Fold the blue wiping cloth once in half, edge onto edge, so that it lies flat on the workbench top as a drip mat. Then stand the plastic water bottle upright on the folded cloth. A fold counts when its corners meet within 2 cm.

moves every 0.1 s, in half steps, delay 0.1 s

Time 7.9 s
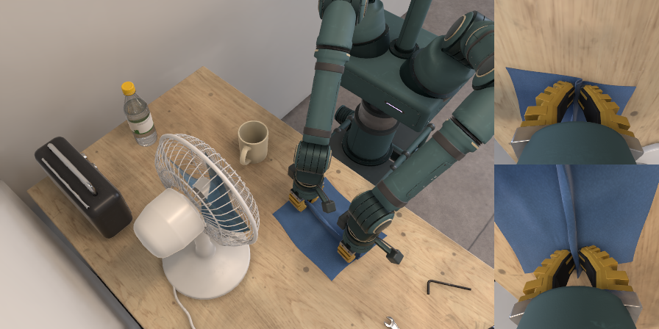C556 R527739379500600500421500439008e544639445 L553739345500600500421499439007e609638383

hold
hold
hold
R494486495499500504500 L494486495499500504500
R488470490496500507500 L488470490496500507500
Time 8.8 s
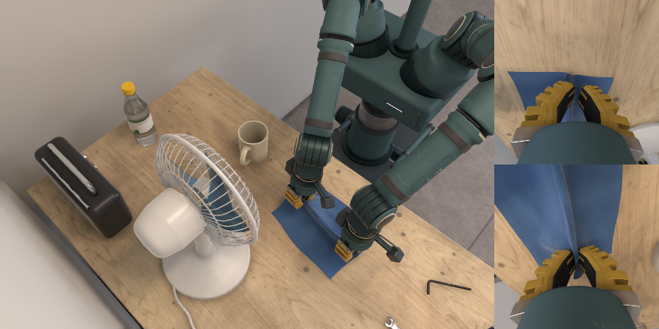C556 R524731377494600496421493439005e546635447 L550731343495600496421493439007e611634385

R494484492497500503500
R500500500
L500500500
hold
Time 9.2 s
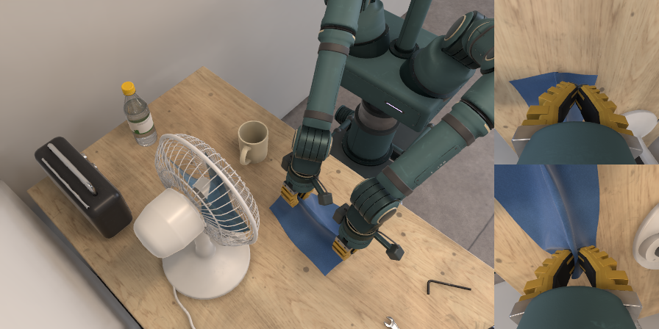C556 R520724374490599493421488440005e546633448 L546724340490599493421488439000e611633386

R500500500
L500500500500500500520
L504506508503492497500
L509514520506484492500
L513520529510476490500
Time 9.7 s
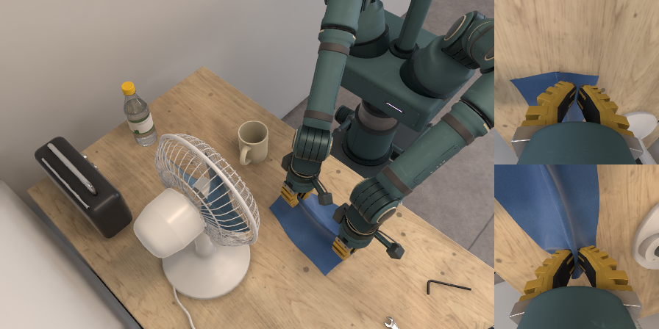C556 R520724374490599493421488440005e546633448 L547724341492599493423489437014e611632386

L513520531510474490500
L513518526508478491500
L508512519506486492500
L505506509504494495500
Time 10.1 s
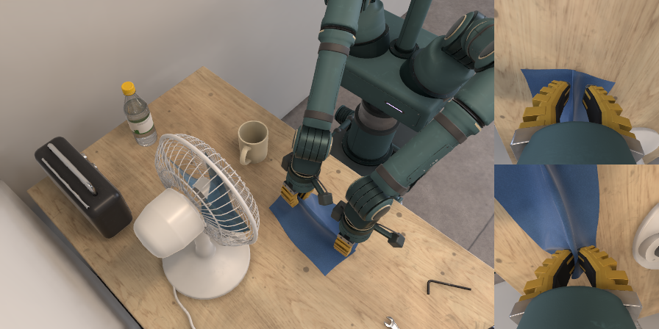C556 R520724374490599493421488440005e546633448 L549728347499600499434498425022e609632387

hold
hold
hold
L502514501500498500500
L503528503
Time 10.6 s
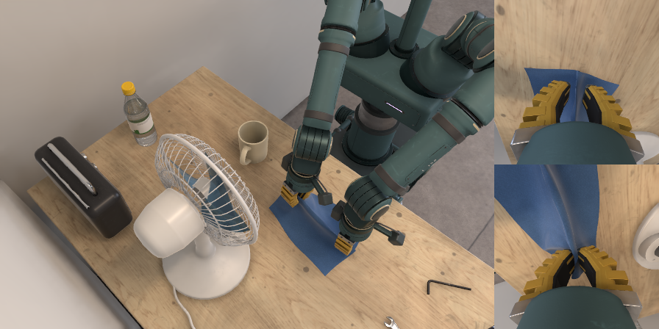C556 R520724374490599493421488440005e546633448 L550729348500600500435500424022e608632387

R500506500 L503540503
R500510500 L500540500
R500514500 L500534500
R500514500 L500524500
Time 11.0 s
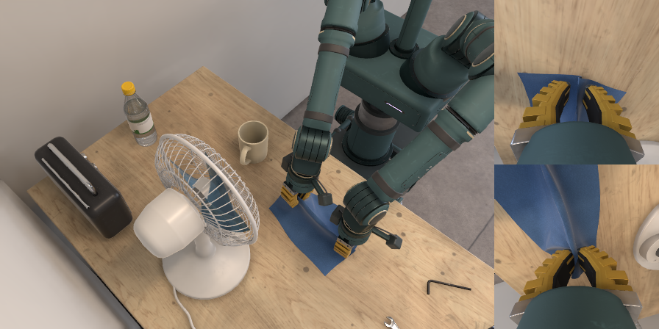C556 R520725374490599493421488440005e546633448 L550736348500600500436500423022e606636385

R500510500 L500516500
R500506500 L500510500
hold
hold
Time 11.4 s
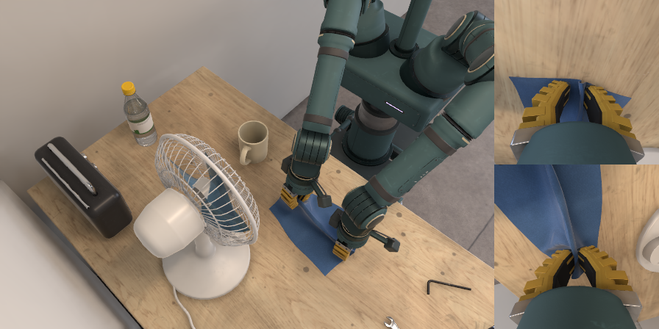C556 R520727374490599493421488440005e546635447 L550739348500600500436500423021e606637385

hold
L500508500502500501490
L500508500502500501490
L500508500500500500490
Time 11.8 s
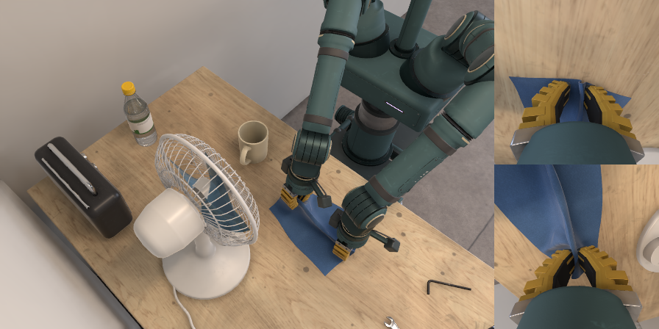C556 R520727374490599493421488440005e546635447 L550739348500600500436500423021e606637384

hold
L502508501500500500491
L502508501502500501493
L502508501502500501493
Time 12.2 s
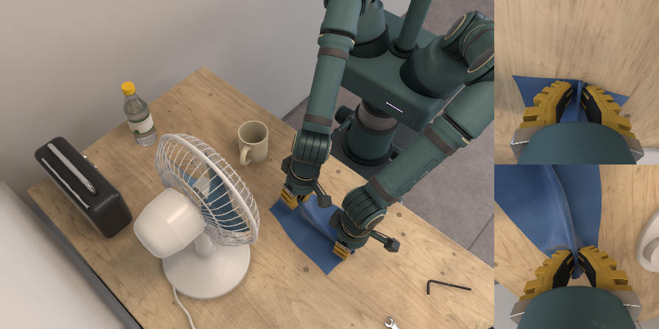C556 R520727374490599493421488440005e546635447 L550739348500600500436500423014e606637385

L500508500501500498493
hold
hold
hold
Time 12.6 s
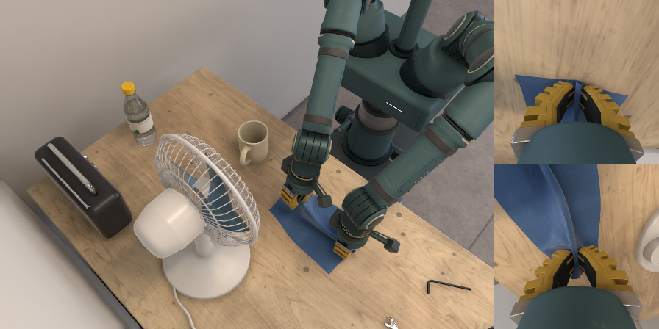C556 R520727374490599493421488440005e546635447 L550739348500600500436500423007e605638384

hold
L500504500500502500505
hold
L500506503502500501494
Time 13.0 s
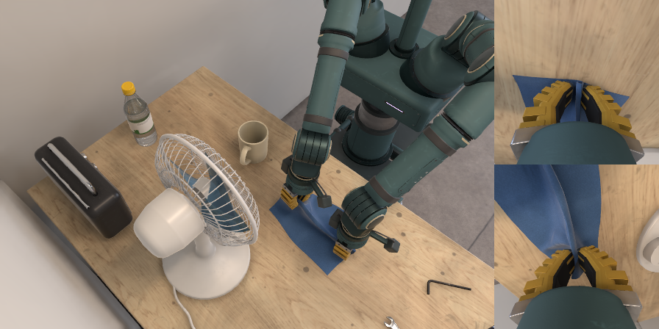C556 R520727374490599493421488440005e546635447 L550739348500600500436500423013e605638384

hold
hold
L502506501500500500504
hold
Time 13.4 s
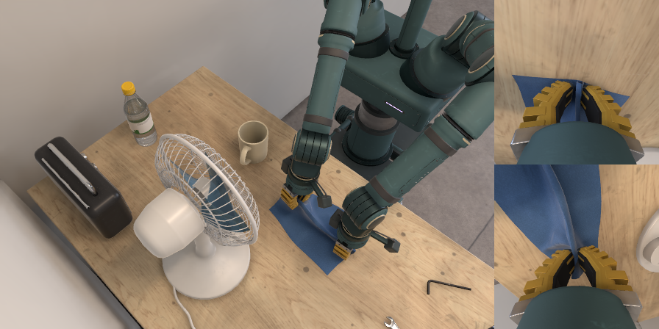C556 R520727374490599493421488440005e546635447 L550739348500600500436500423010e606638384

hold
hold
L500504500
hold
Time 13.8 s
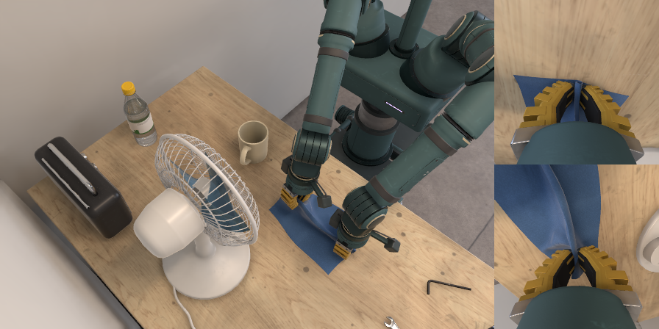C556 R520727374490599493421488440005e546635447 L550739348500600500436500423010e606637384

hold
L500504500500500500490
hold
hold
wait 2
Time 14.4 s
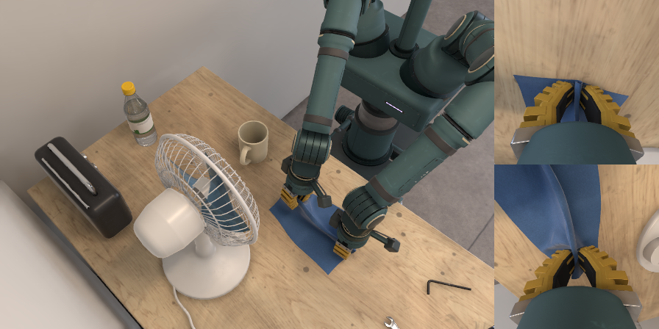C556 R520727374490599493421488440005e546635447 L550739348500600500436500423006e606637385

L500502500
hold
hold
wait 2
L497490495499504502500
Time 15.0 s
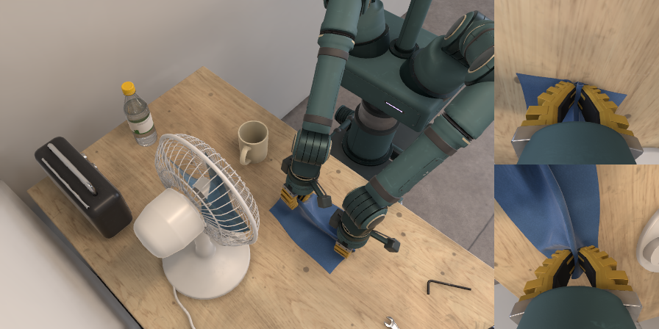C556 R520727374490599493421488440005e546635447 L550739348500600500436500423001e606637384

R498496499 L492474488496508505500
R495486496499500502500 L485452477494512508500
R494476495497500503500 L482436472490516510500
R491464492496500505500 L478426467487520513500
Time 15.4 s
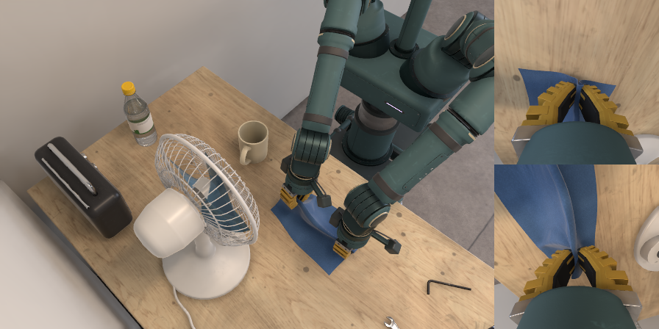C556 R520725374490599492421487440005e546634447 L548732345496600497432495427001e607636385

R486458491495500506500 L478424464487522513500
R485458490495500506500 L481434469490518512500
R492468494496500505500 L489450478492512509500
R514482509 L510472500495508506500
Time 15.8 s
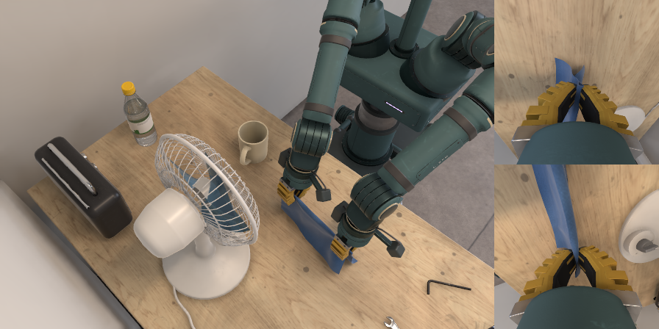C556 R517717372486598489422482440004e547631449 L544718338486599490423483438001e611631387

R537498528 L535494524
R554512542 L554514542
R560526547 L562526548
R560540547 L560540547
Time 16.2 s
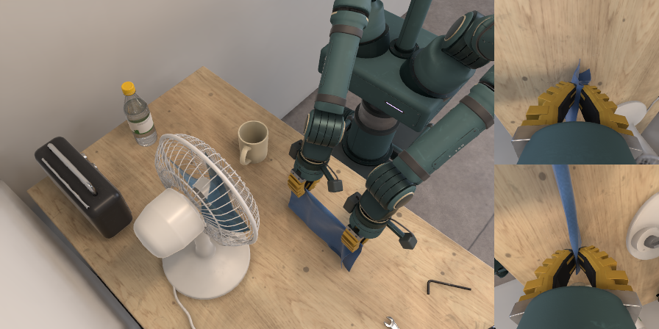C556 R524717377485598488422481440004e551625452 L550717342484598488422480440001e617625389

R560550547 L560550544
R557556544 L558558542
R554558542 L555560543
R548552536 L548552536
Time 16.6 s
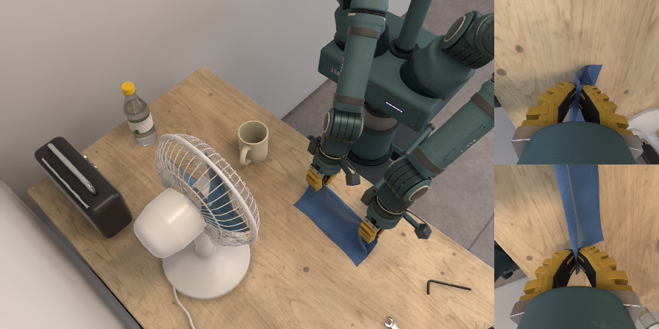C556 R537728387485598488422481440004e559622453 L564728353484598488422480440001e622622391

R543544533 L543542533
R538528529 L536528529
R532514524 L529514524
R519506515 L519506515
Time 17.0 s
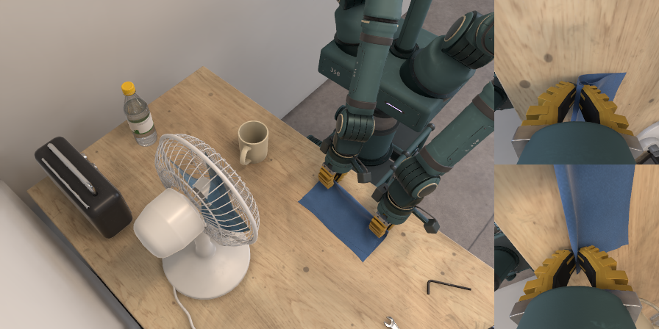C556 R545735393485598489422481440004e565623452 L572736359484598489422480440001e623621392

R506502505
hold
hold
hold
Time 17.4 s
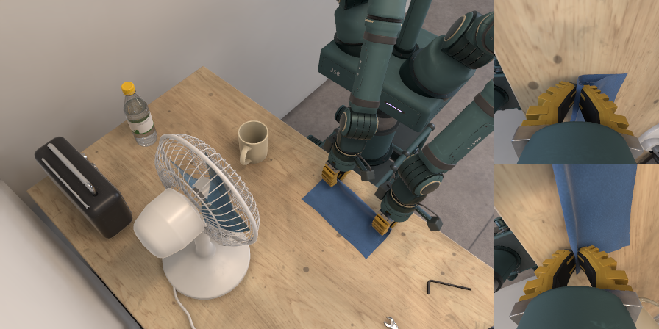C556 R547736395485598489422481440004e567622452 L574736361484598488422480440001e624620393

hold
hold
R500498500500500500538 L500498500500500500540
L500496500500500500540
R500494500 L500494500500500500540
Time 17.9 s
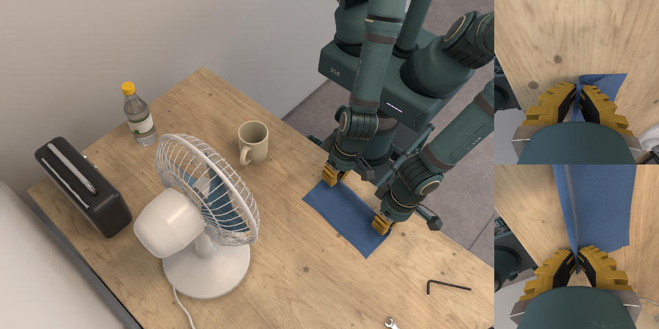C556 R547736395485598489422481440004e567622452 L574736361484598489422481440001e624620393

R500492500 L500492500501500498540
R500480500503500497500 L500482500502500494524
R500472500508500491500e466488513 L501472498506500489500
R495470496511500486500 L498468493510500485500
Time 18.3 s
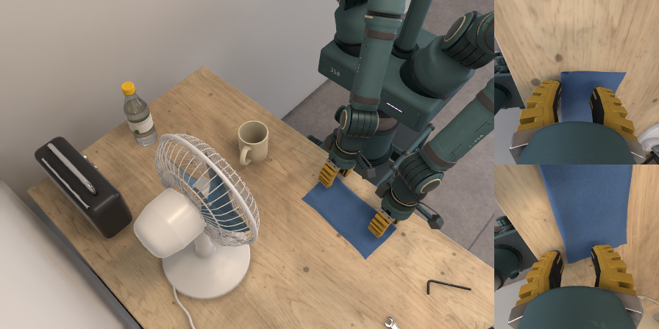C556 R548733395487599490422483440044e566621453 L574733361487599490422483440044e625619393

R489474494514500483500 L495472488515500481500
R488480490512500482500 L493478484514500483500
R489486491509500486500 L494486485510500488500
R494492495505500494500 L496492492
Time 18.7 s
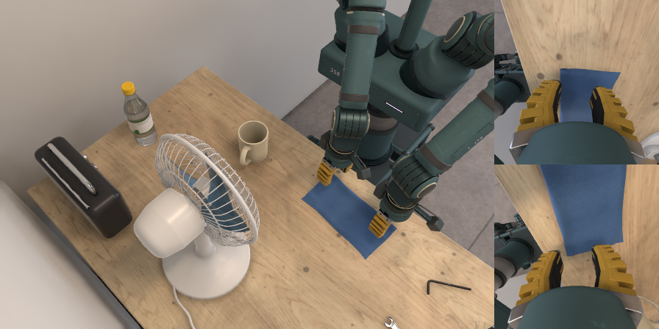C556 R546728394498600498421498439044e556620455 L573728358499600499421498439044e625620393

hold
hold
hold
R499518502 L498518499
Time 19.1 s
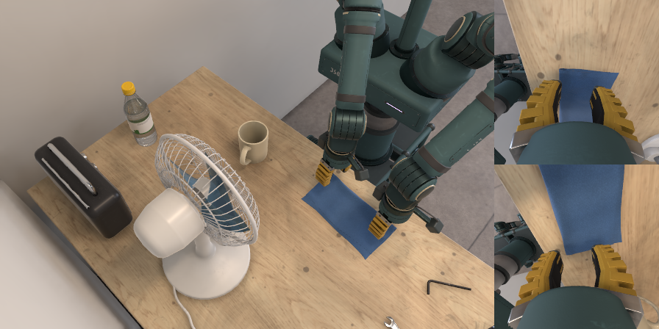C556 R545727393500600500421500439044e554621455 L573727358500600500421500439044e624621392

R498536499 L498536499
R497548497 L498548499501500498500
R498546496 L497546497
R500534500 L498534499
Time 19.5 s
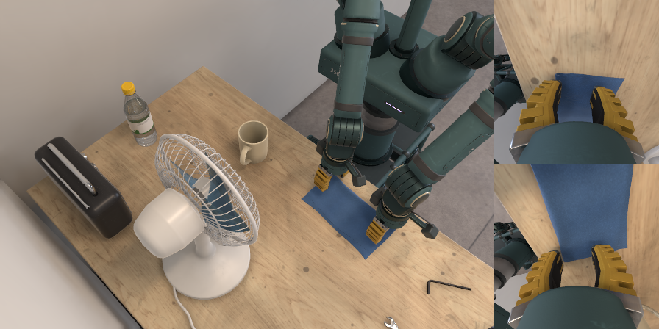C556 R545734393500600500421500439044e554624452 L572735357501600500421501439044e622624390

R500520500 L500520500
L500508500
R497504500 L498502499
R493500496 L495500496
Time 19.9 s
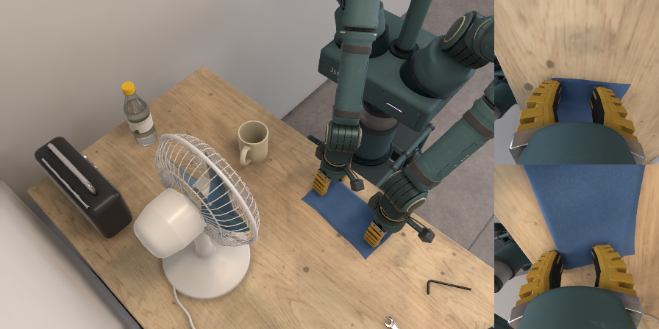C556 R545738393500600500421500439044e554628450 L572738357501600500421501439044e620627388

R491500492 L492500494
R489500491 L489500491
R491500492 L489500491
R494500495
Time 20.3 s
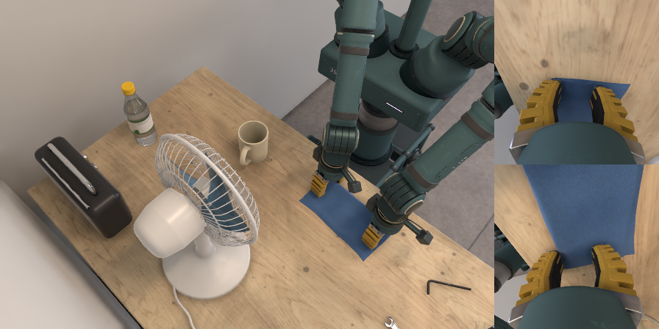C556 R543738392500600500421500439044e553628449 L571738356501600500421501439044e619628387

L497500497
R500500500
hold
R500500500501500498500
R498498499506500489500 L500498500505500491500
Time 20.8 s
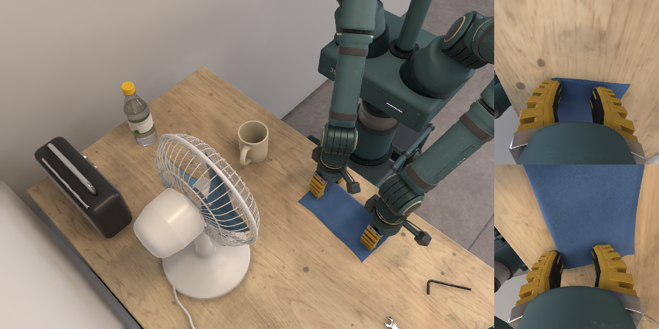C556 R542738391500600500421500439044e553629449 L570738355501600500421501439044e619628387

R497494497514500480500 L498496499512500482500
R494494498517500476500 L494496498519500477500
R495496496518500478500 L494498498519500477500
R495500496511500486500 L495498496511500486500
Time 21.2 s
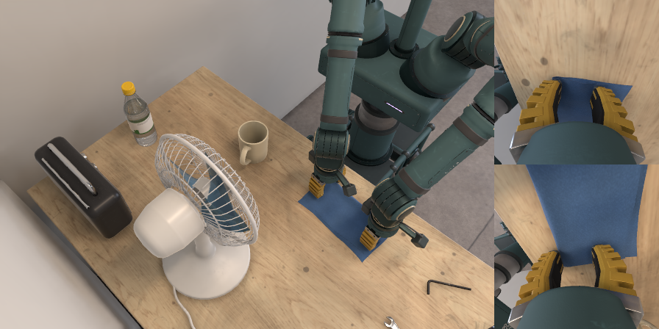C556 R542737391511599508421513440044e546632449 L570737355511599508421513440044e616631385

R494502495 L494502495
hold
hold
R500500500 L500500500
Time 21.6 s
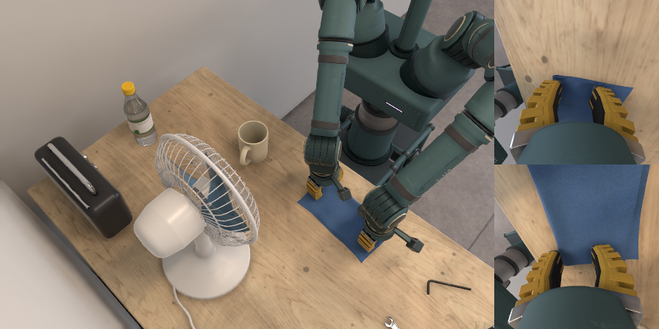C556 R541737390517598513422521440043e543635448 L569737354517598513422521441043e613634384

hold
hold
hold
hold
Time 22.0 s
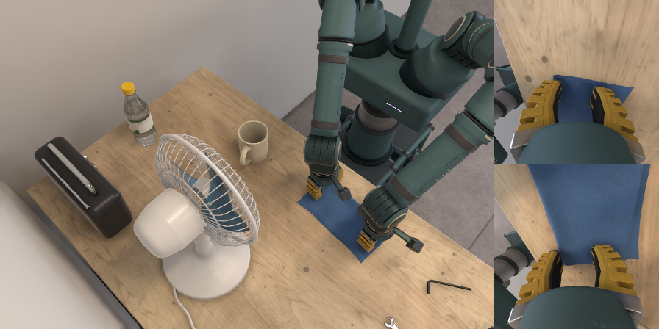C556 R541737390517598513422521440044e543635448 L569737354517598513422521441043e613634384

hold
R498500499 L497500497
R495500496 L495500496
R492500494 L492500494
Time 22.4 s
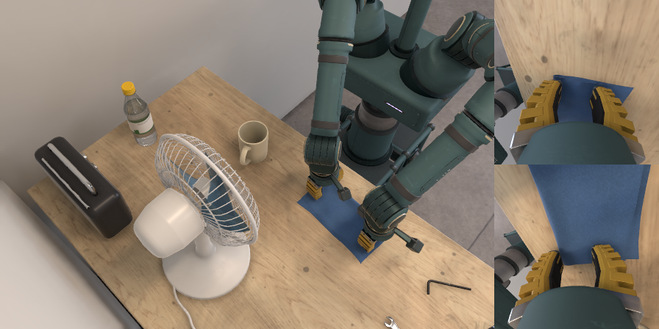C556 R541736390517598513422521440044e543635448 L568737354517598513422521440044e613634384

R491500492 L491500492
R489498491 L488500493
R488498490 L488498493
R489498491 L489498491
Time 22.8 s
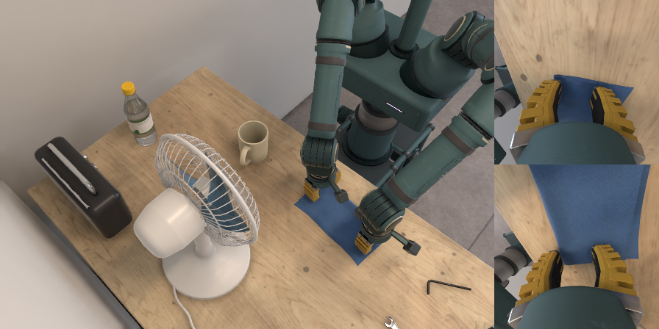C556 R539736388517598513422521441044e543636447 L566737353517598513422521440044e612635384

R489498491 L491498492
L494500495
L497500497
R500500500
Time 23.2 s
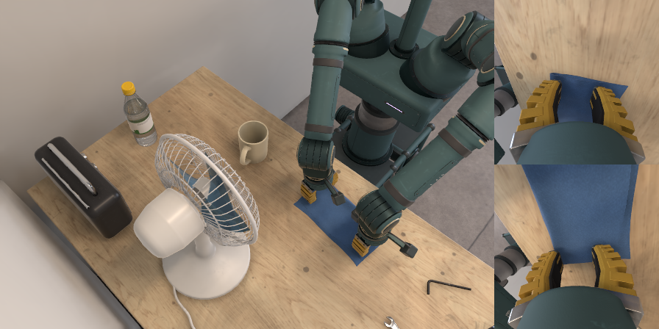C556 R537736387517598513422521441044e542637447 L565736351517598513422521441044e611636384

hold
L501500498499502502476
L502494494495510506500
L503490487490520512500
L502492478485528516500
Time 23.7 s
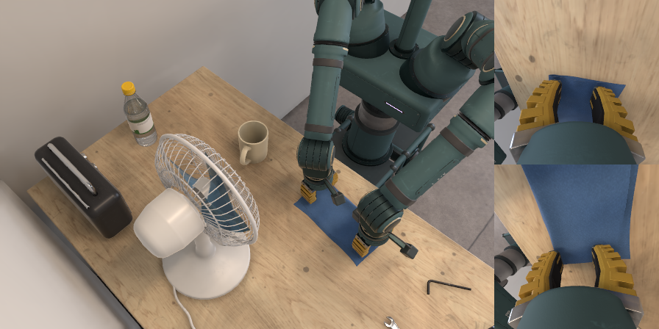C556 R537736387517598513422521440044e542637447 L565736350515598510419518444044e611636384

L504498473483530517500
L504502470485530519500
L505506475487528515500
R500502500 L501510486491518511500
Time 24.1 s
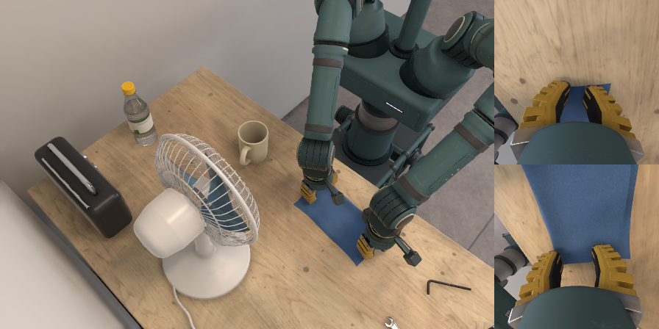C556 R537736387517598513422521440044e542637447 L565735345503600497408502461022e617633384

L501512493
R500504500 L500512497
R500504500 L501510498
R500504500 L500508500
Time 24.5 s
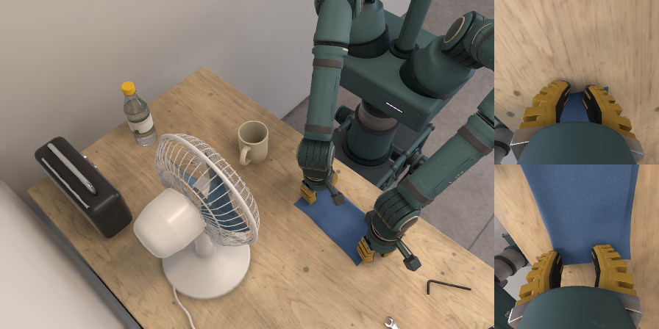C556 R537736387517598513422521440044e542637447 L566737344500600494406498466022e618633383

L500506500
R500504500
hold
hold
